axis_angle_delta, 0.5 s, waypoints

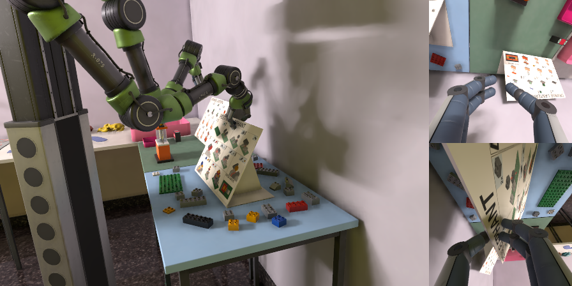R 461 315 251, -23 44 -87, -89 -46 1, 1, tips 0 -12 145, 12 10 147, -12 3 144. L 253 652 367, 14 36 -92, -55 80 23, 15, tips 0 17 145, 12 -15 146, -12 -15 146. Base. Camera 569 -863 492, -16 95 -26, 99 15 -6

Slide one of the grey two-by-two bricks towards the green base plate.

right position: -1.5 -0.8 1.2; rotation: 0.54 -0.80 0.26 0.2; gripper: 0.0; thumb: 0.0 1.3 -0.6; index: 0.0 -1.2 -0.5; middle: 0.0 -0.6 -0.3
left position: 1.3 -0.3 -1.4; rotation: -0.86 -0.41 -0.32 3.1; gripper: 1.5; thumb: 0.0 0.0 0.0; index: 0.0 0.0 0.0; middle: 0.0 0.0 0.0
base: 0.0 0.0 0.0
